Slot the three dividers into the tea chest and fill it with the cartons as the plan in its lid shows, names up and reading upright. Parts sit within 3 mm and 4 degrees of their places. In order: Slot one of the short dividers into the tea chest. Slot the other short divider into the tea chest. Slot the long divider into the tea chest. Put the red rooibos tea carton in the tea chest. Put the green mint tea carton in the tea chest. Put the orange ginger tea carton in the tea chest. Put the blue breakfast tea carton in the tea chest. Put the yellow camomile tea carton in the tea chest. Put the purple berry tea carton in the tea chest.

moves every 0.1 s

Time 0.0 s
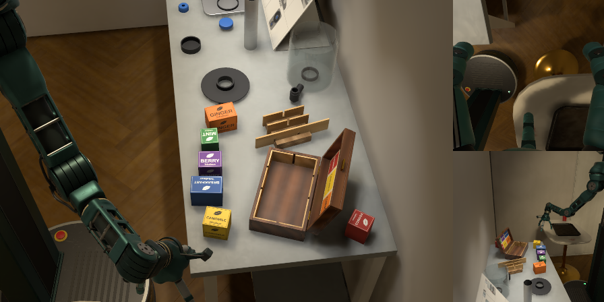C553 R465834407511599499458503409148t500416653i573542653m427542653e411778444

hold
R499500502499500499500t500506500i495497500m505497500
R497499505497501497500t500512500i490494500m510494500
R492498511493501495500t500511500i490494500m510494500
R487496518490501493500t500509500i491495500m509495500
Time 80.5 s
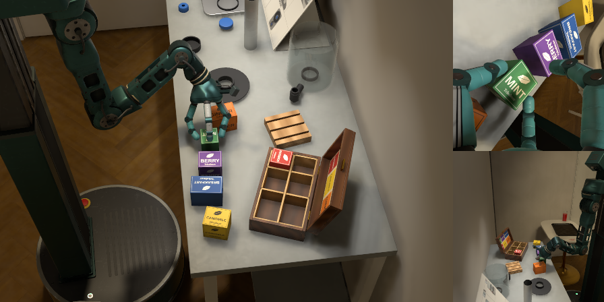C553 R481845527507571429417465456062t500460652i534519652m466520652e409825534

Rt500499501i501501501m499500501
Rt500504500i496498500m504498500
hold
Rt500505500i496498500m504498500
Rt500499500i496498500m499500500
Rt500501500i499500500m501499500
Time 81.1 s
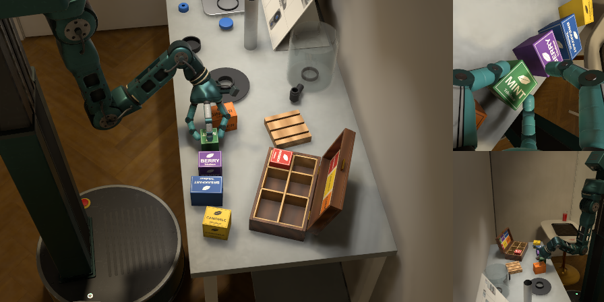C553 R481845527507571430417465456056t500462653i529517652m467519653e409825534

Rt500505498i495497498m507496498
Rt500510497i490494496m512493496
Rt500512497i488493495m515491495
Ri491495497m514492496
Ri495497499m514492496
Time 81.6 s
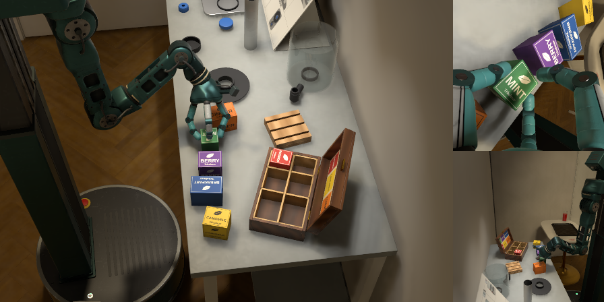C553 R481845527507571430417465456044t500465652i518510648m470517652e409825534

Rt500511497
hold
hold
R501493503
R502485506499499499500
R507474505497497497500
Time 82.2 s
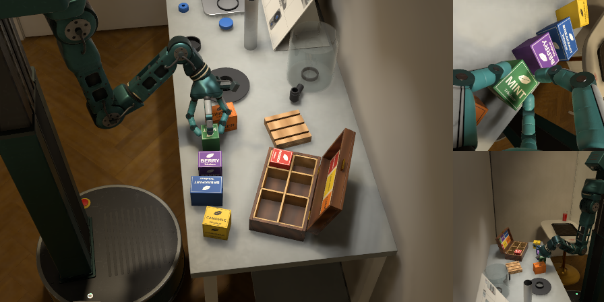C553 R482840529509570429417465456043t500465652i516509648m470517652e410825535

R512465502495496495500
R520456499495494493500
R527451498497491492500
R533450497500487492500
R538454495502483494500
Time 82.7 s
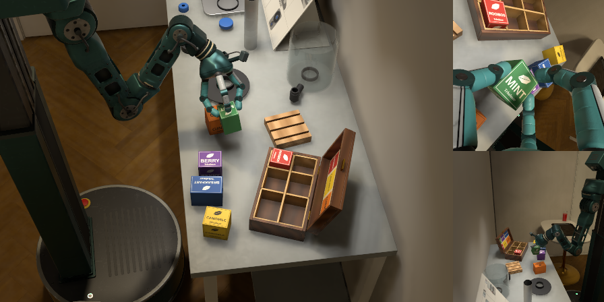C553 R497815528531564430422474442042t500465652i516509648m470517652e422823540

R543462488501478497500
R547471481499473499500
R550484476495470501500
R552497473492469504500
R552509473493471505500
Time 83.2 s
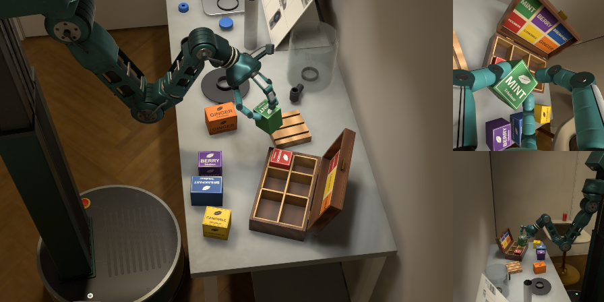C553 R524805517561561450462467414042t500465652i516509648m470517652e441817533

R552518474495473506500
R548526476497475507500
R541530478500477507500
R531530482502482506500
R521526487503487505500
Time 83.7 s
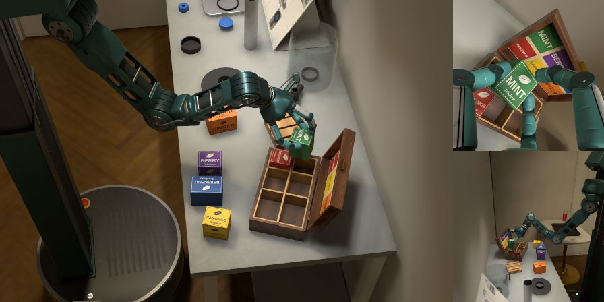C553 R547819505569568475503464407042t500465652i516509648m470517652e453809519

R513520492502490504500
R508514495502493503500
R504508498
R501503500
hold
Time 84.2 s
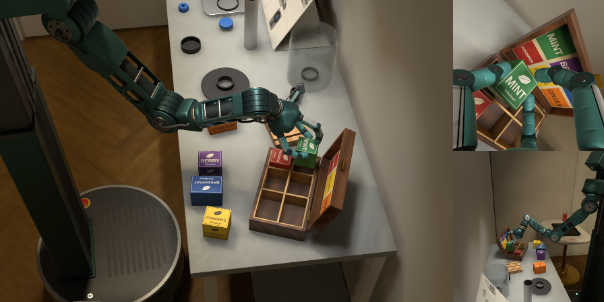C553 R550825504568571483512466407042t500465652i516509648m470517652e456806515

hold
R499506501499500500500
R499512502
R499515502499499500500
R499516501
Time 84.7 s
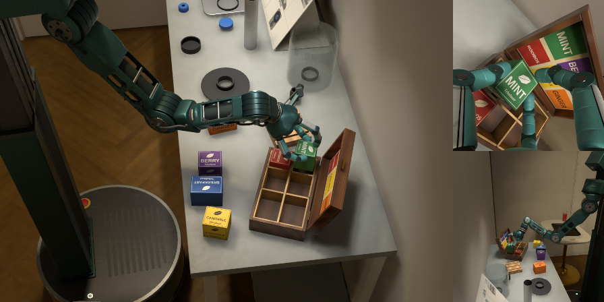C553 R550830504568571482512465407042t500465652i516509648m470517652e454807516

R499517500
R500516500
R500516500
R499516500
R499515500
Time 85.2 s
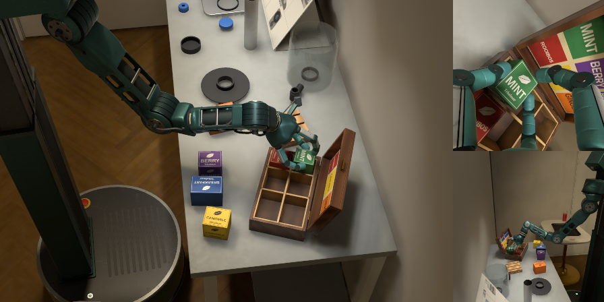C553 R549839504568571482512465407042t500465652i516509648m470517652e452809517

R500513500
R500510500
R500508500
hold
hold
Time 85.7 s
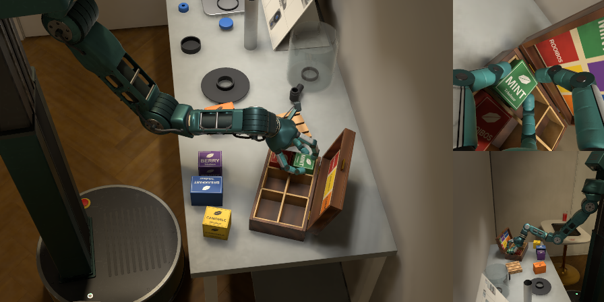C553 R550843504569571482512465407042t500465652i516509648m470517652e451810517

hold
Rt500506499m507496498
Rt500501500m501500500
Rt500499500i501501500m499500500
Rt500498500i502501500m499501500
Rt500498500i503502501m499501500
Rt500498500m498501500
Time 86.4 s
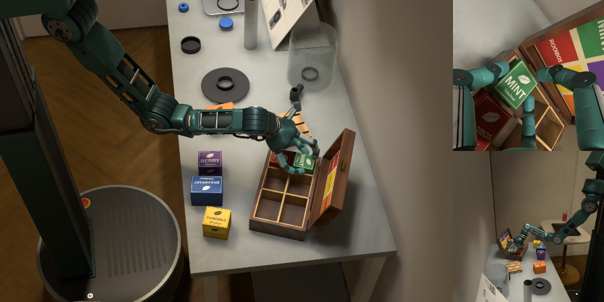C553 R549843504568571482512465407048t500462652i518510648m467519652e451810517

Rt500495500i511506503m496503500
R501500500i514508503
Rt500498500i513508503m498501500
Rt500501500i509505502
R500499500
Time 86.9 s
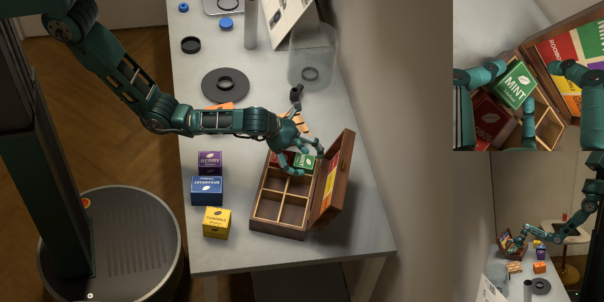C553 R550843504568571482512465407064t500459652i533519652m464521652e451810517

R499493500
R497485501499499500500t500498500i504502500m498501500
R492478504498497499500t500492500i509505500m493504500
R484475509498495498500t500491500
R470478519498493496500
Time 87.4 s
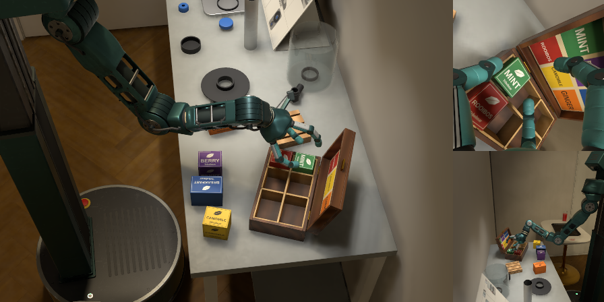C553 R544833507571569484517462409079t500452652i541524653m459524652e449811518

R459483528498491495500
R453491534499490496500
R451499537501490497500
R451504538502490498500
R452505538502490498500
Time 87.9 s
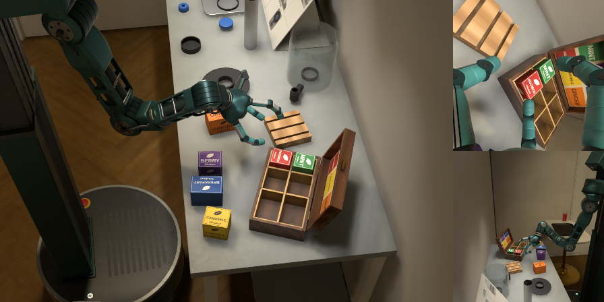C553 R519830527577564498530461413082t500450652i542525652m457525652e428822525

R452503537502490498500
R451502537502489498500
R451502535502489498500
R454504533502489499500
R462508526501489500500
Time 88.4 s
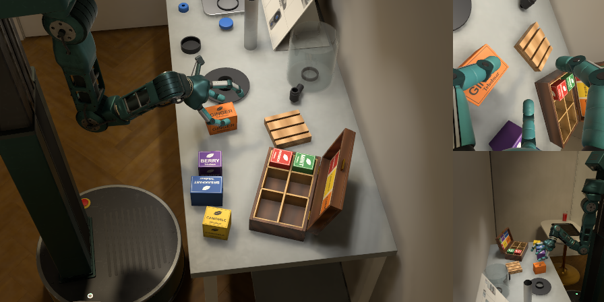C553 R493832546578561515545462419082t500450652i542525652m457525652e403825532

R472511519499490500500
R482511513498493500500
R488509508499495501500
R494505503
hold
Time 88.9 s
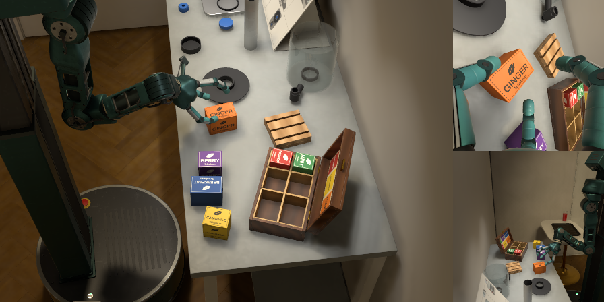C553 R485836551576562522553461425082t500450652i542525652m457525652e393825533

R500500500500500500500
hold
R501501501
R504506501
R508512502t500503500i498499500m502499500
R510514503t500505500i496498500m504498500
R510514503t500505500
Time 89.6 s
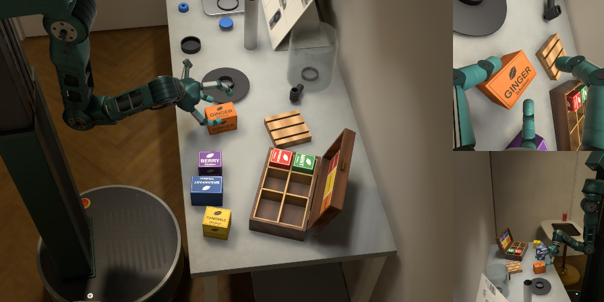C553 R488840552576562522553461425079t500452652i541524652m459524652e394825533

R508512502t500502500
R506508502t500506499i493496499m507496499
R503504501t500502500i498499500m502499500
Rt500506499i493496499m507496499
Rt500498500i502501500m498501500
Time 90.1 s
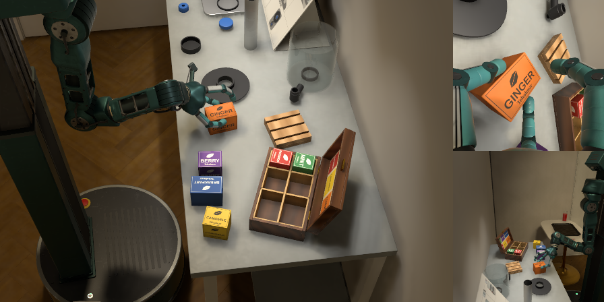C553 R491844553576562522553461425065t500459652i534520652m465520652e395825533

Rt500502500i498499500m502499500
Rt500499501i497498501m499500501
hold
Rt500499500i496498500
Rt500503499m504498499
Rt500508499i493496498m510494498
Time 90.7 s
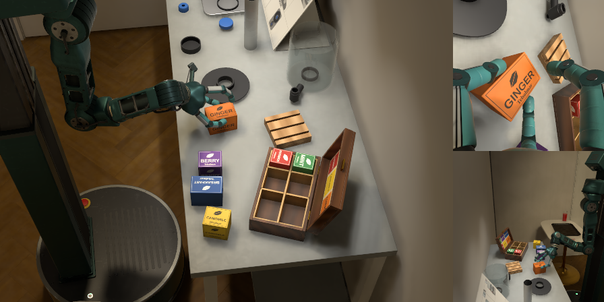C553 R491844553576562522553461425062t500458652i531518652m465520652e395825533

Rt500505500i499499500m504497500
Rt500502499i497498499m503498499
Rt500506498i494496498m509495497
Rt500511497i488493496m515491495
Rm513492496
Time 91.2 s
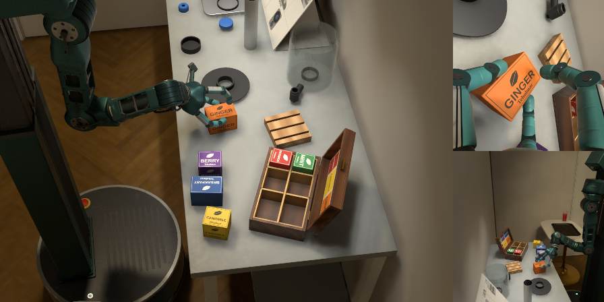C553 R491844553576562522553461425051t500460652i521512649m468519652e395825533

Rt500513497i492495497m514492496
Ri496498499
hold
hold
R498494498500501500500
R496487494500504500500
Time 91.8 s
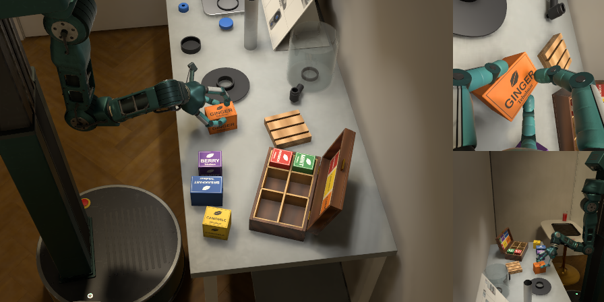C553 R491843552576562521553461425046t500461652i515509648m468519652e395825533

R501481486499510500500
R510477478499516500500
R519474469499523500500
R526472463499528500500
R527471459499531499500
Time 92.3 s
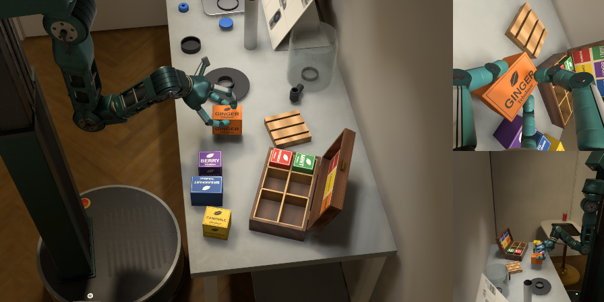C553 R497830538578562493525460412046t500461652i515509648m468519652e403825532

R525473456499533498500
R522479454500534498500
R519483453500535498500
R517488453500535499500
R516493453501535499500
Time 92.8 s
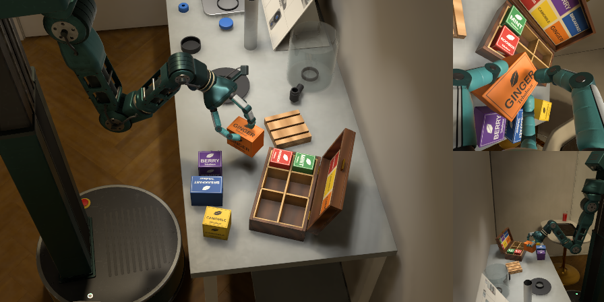C553 R509819511560560447466460415046t500461652i515509648m468519652e421824530

R517497453501536499500
R517499453501536499500
R519501454501535498500
R520503455501534498500
R518505459501532499500
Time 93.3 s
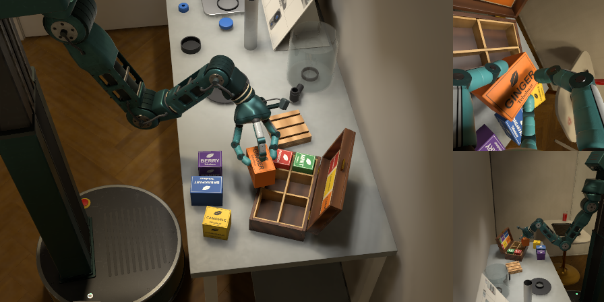C553 R517819485516562423419463454046t500461652i515509648m468519652e441817528

R515507464500528500500
R510508473500522501500
R506509481500516501500
R503509488500511501500
R502507492500508501500
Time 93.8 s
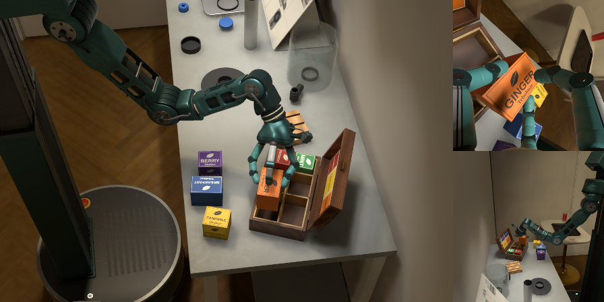C553 R521823472485562423408463488046t500461652i515509648m468519652e455808524

R501504496
R500501499500501500500
R499500500
hold
R500501500
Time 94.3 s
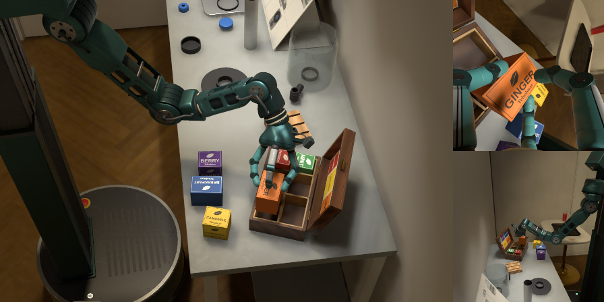C553 R521824471481562424408462492046t500461652i515509648m468519652e456807523

R501506500
R501512501
R500515501
R500516501
R500516500
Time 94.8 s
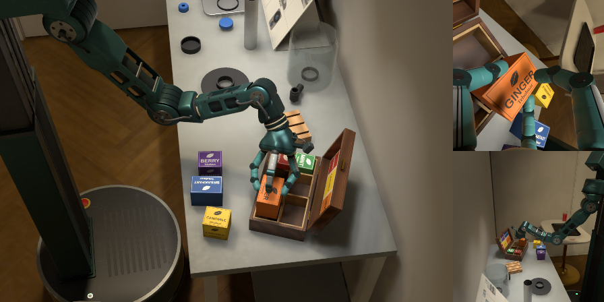C553 R522830471481562424408462492046t500461652i515509648m468519652e454808523

R500516500m513491496
R500516500m513491496
R500516500m513491496
R500515500m513491496
R499513500m513491496
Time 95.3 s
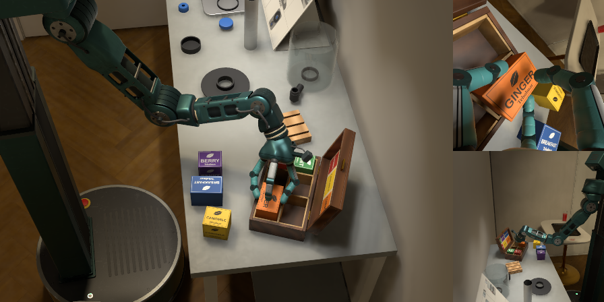C553 R522839471481562424408462492046t500461652i515509648m468519652e452810524

R499511500m513491496
R500508500m513491496
Rm513491496
Rm513491496
Rm513491496
Rm513491496
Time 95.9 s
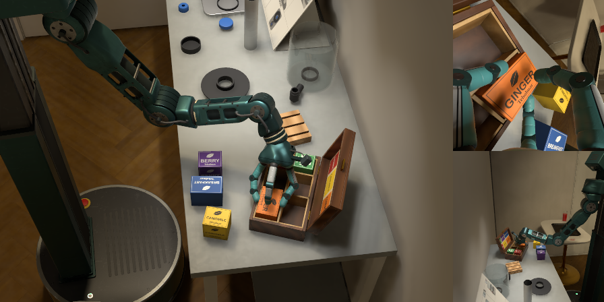C553 R522842471481562424408462492046t500461652i515509648m468519652e452810524

Rt500509498m510493498
R500500500t500503499m503498499
Rt500499500m499500500
Rt500499500i501501500
Rt500498500i502501500m499501500
Rt500498500i503502500m498501500
Rt500495500i508505502m495503500
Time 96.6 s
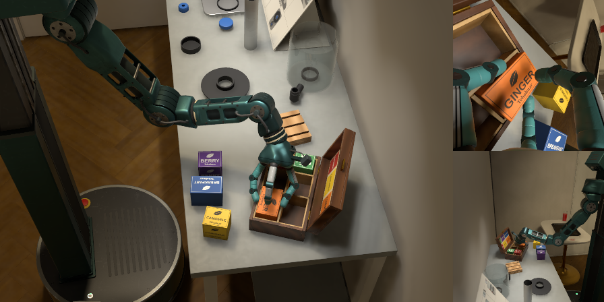C553 R522842471481562424408462492051t500458652i517510648m465520652e452810524

Rt500494500i515509503m495503500
Rt500496500i518510504m497502500
Rt500500501i514508503m500500501
Rt500503500m501499500
R500499500i504502501
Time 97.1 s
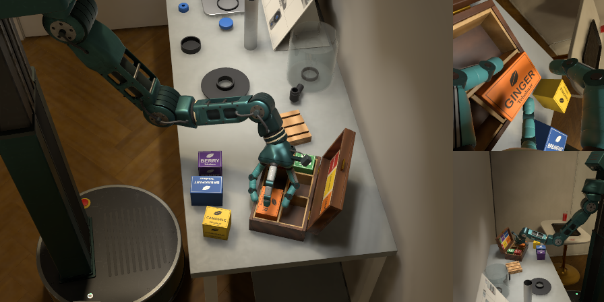C553 R522842471481562424408462492071t500454653i535520652m462522653e452810524

R500493500t500502500i502501500
R500485500500499499500t500498500i504503500m497502500
R497478501500498496500t500492500i509505500m492505500
R492475503501497493500t500487500i513507500m488507500
R478477509503495492500t500483500i515509500m485509500
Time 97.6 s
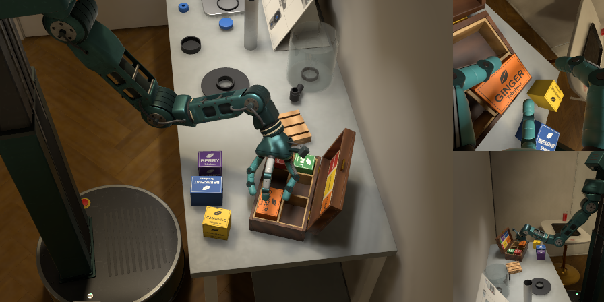C553 R520834471488564424406468489086t500448652i544525653m456526652e449812524

R462481515503493493500t500484500i514508500m486508500
R451488519503493497500
R446495521503493501500i505503500
R446500521503493504500
R449504520503494507500
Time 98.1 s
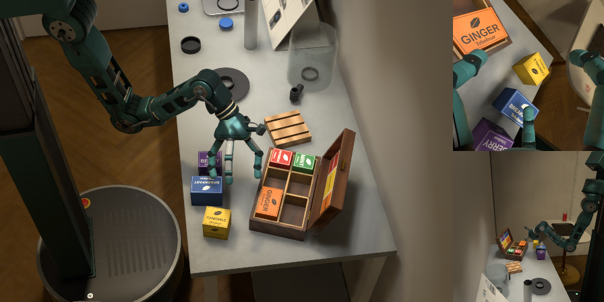C553 R496828482501569427407474473117t500433652i558533653m442533653e426822528

R460510516502496508500
R471513512501497507500
R481513509501498505500
R488510506501499503500
R495506503
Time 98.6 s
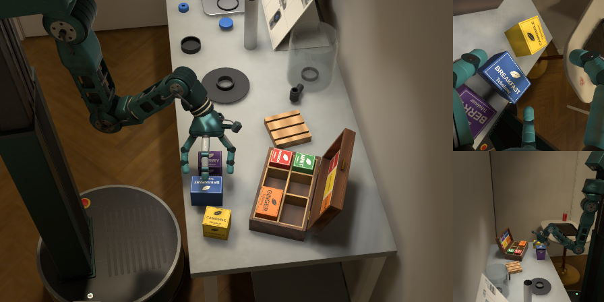C553 R481834488499570429412465467117t500433652i558533653m442533652e412825531

R498502501500500501500
hold
hold
R501507496
R501513492t500505500i498499500m502499500
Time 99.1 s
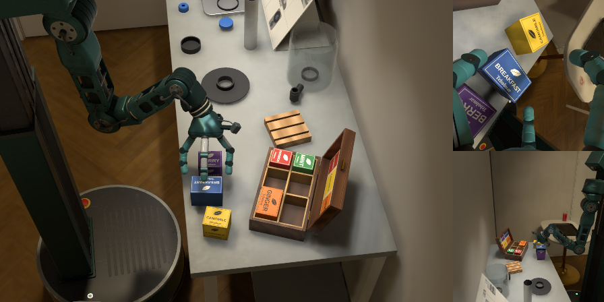C553 R480835488499570429413465467117t500433652i558533653m442533652e411825531

R500516490t500506500i496498500m504498500
R499515491
R499512493t500499500i499500500m501499500
R500509495t500502500i495497500m505497500
Rt500499500i498499500m502499500
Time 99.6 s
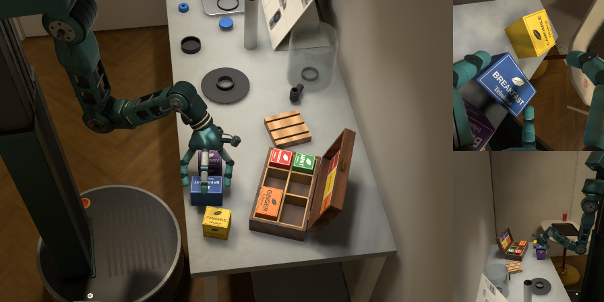C553 R480843483498570429413465467109t500437652i554531653m446531652e408825531

R500501499i498499500m502499500
Rt500506500i493496500m508496500
Rt500504500i496498500m504497500
Rt500509500i496498500m504497500
Rt500499500m501499500
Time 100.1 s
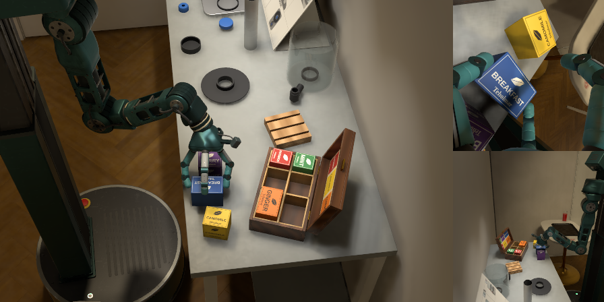C553 R480843483499570429413465467098t500441652i548528653m451528652e408825531

Rt500503500i494496500m507496500
Rt500507500i488493499m514492499
Rt500512499i486492498m516491498
Rt500512500
Rt500517499i490495498m517490498
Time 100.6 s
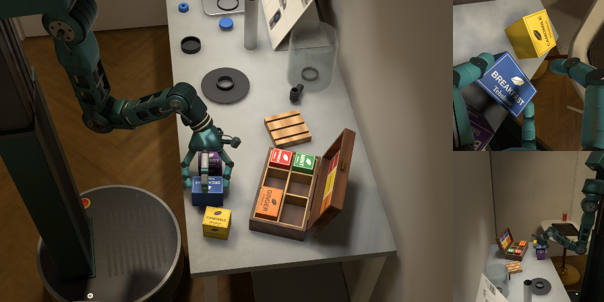C553 R480843483499570429413465467085t500442652i535520651m454526652e408825531

Rt500515499i495497499m516491498
Rt500512500i500500501m513492499
Rt500509499i505503501m510494499
R501497502t500506500i508505502m507495500
R503490504500499500500t500505500i508504501m506496500
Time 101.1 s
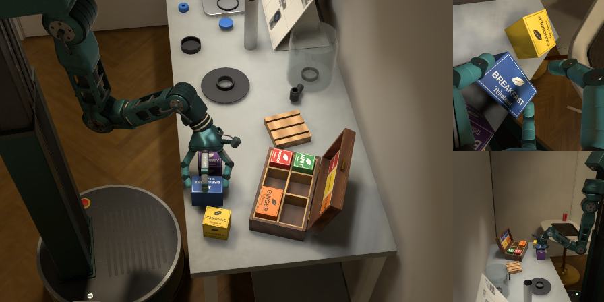C553 R480842483499570429413465467085t500442652i535520651m453527652e408825531

R509483504499496500500t500505500i506504501m505496500
R519476501497493499500t500507500i501501500m508494499
R528469497497489498500t500511500i495497499m513492499
R535462495499484497500t500515499i489494498m518489497
R539460493500478497500m518489497
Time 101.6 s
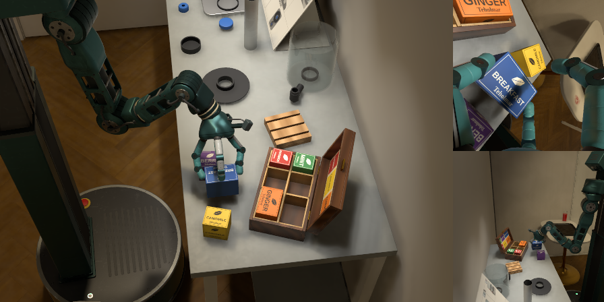C553 R492828483513568428419466453085t500443652i535520651m453527653e420824528

R541461490500472499500t500513499i495497499m517489497
R545470486499468501500t500510500i502501501m513492499
R550481481497466502500t500508500i506504501m510493499
R552492477497467501500t500506500i508505501m508495499
R554498476498467500500t500505500i507504501m506495500
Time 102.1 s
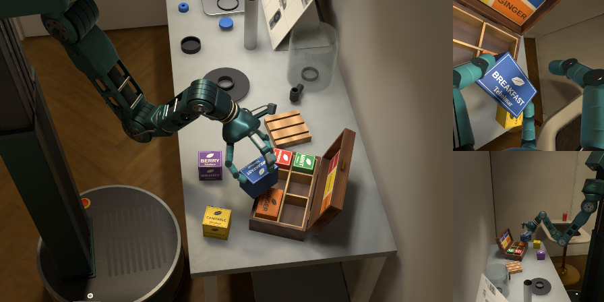C553 R519814475551566445458463417085t500443652i535520652m453527652e440815514

R550504479499469501500i506503501m506496500
R543510483501471502500t500508500i499500500m510493499
R531514488502476502500t500512500i494496499m515490499
R519514492502483502500t500514499i490494498m518488498
R510513496502488502500t500514499m518489497
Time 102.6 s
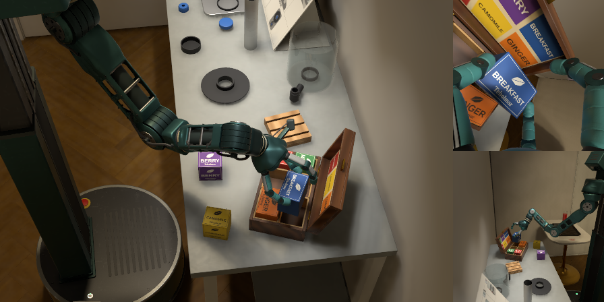C553 R540819467568569475502463407084t500443652i534520651m453527653e452802499

R505510499502492502500t500512499i497498499m516490498
R503507499502495502500t500509500i504502501m512492499
Rt500507500i507504501m509494499
Rt500506500i508505502m507495500
Rt500505500i507504501m506496500
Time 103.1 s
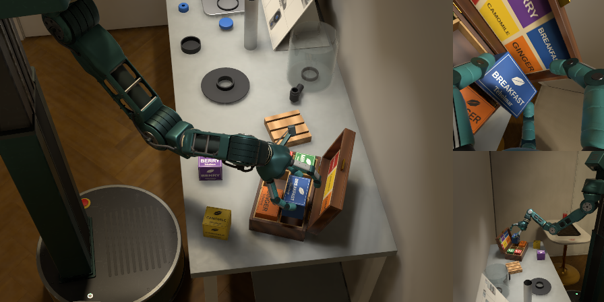C553 R542823467569571483512466407086t500442652i536521652m453527652e454799496

Rt500507500i502501501m508494500
R499503500499500500500t500510499i496497499m513491498
R499509500t500514499i490494498m518488497
R499514501499501499500m518488497
R499516501499501499500t500513499i496498499m516490498
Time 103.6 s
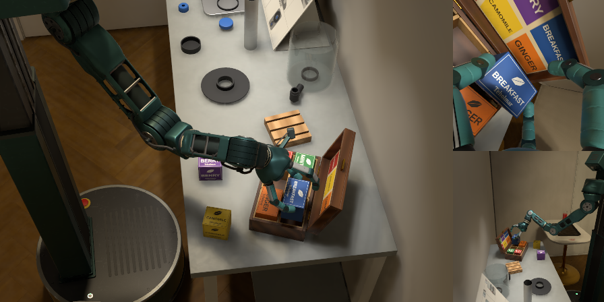C553 R542826467569570482511465407081t500443652i531518651m454527652e453801497

R499516500t500510500i503502501m512492499
R500516500t500507500i507504501m509493499
R500516500t500506500i508504501m507495499
R500516500t500505500i507504501m506495500
R499515500m507495500
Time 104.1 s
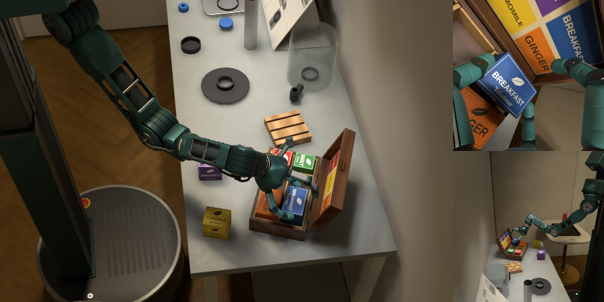C553 R542835467569570481510464407087t500442652i538522652m453527652e451803499

R499514500t500509500i498499500m511492499
R500512500t500513499i491495498m517489498
R500509500t500514499i490494498m518488497
R500505500m518489497
R500502500t500511499i500500501m514491498
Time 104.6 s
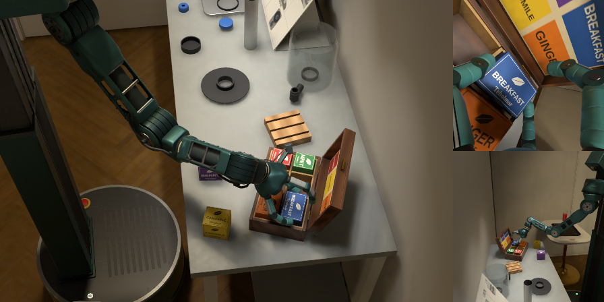C553 R541841467569570481510464407081t500443652i531518651m454527652e450804499

R500500500t500508500i505503501m510493499
Rt500507500i508504501m508494499
Rt500505500i507504501m506495500
Rt500503500i501501500m504497500
Rt500501500i496497500m501500500
